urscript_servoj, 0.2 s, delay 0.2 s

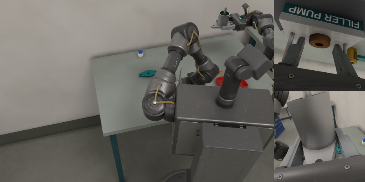R joints 94 9 -92 22 -25 98 -112, 681 -61 355, -34 94 0, 94 34 0, 58. L joints 112 -13 -132 119 -73 -23 61, 508 96 60, 60 22 -77, -34 94 0, 54. Torso joints 683. Base. Camera -578 223 1172, 66 11 -74, 12 -99 -4
servoj([1.6383, 0.1651, -1.6107, 0.3889, -0.4329, 1.7118, -1.9575]) # right
rq_move(121) # right
servoj([1.9614, -0.2345, -2.3113, 2.0746, -1.2662, -0.3967, 1.0590]) # left
rq_move(130) # left
set_torso([0.683])
set_base([0.000, 0.000, 0.0000])

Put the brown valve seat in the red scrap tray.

servoj([1.6400, 0.1693, -1.6052, 0.3999, -0.4426, 1.7050, -1.9641]) # right
rq_move(142) # right
servoj([1.9554, -0.2357, -2.3166, 2.0723, -1.2672, -0.4037, 1.0602]) # left
rq_move(188) # left
